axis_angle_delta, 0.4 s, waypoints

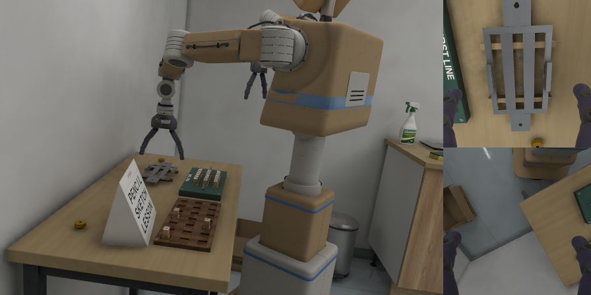R 354 -206 307, 0 0 -100, 0 100 0, 126, tips 0 -74 146, 0 74 147. L 469 205 85, 0 0 -100, 85 53 0, 126, tips 0 75 146, 0 -74 147. Base. Camera -463 1153 443, 56 -79 -23, -80 -59 11

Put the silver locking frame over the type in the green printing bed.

right position: 0.0 0.0 0.0
left position: 0.4 0.2 -5.2; rotation: -0.94 -0.34 -0.02 0.5; thumb: 0.0 0.0 0.0; index: 0.0 0.1 0.0
base: 0.0 0.0 0.0
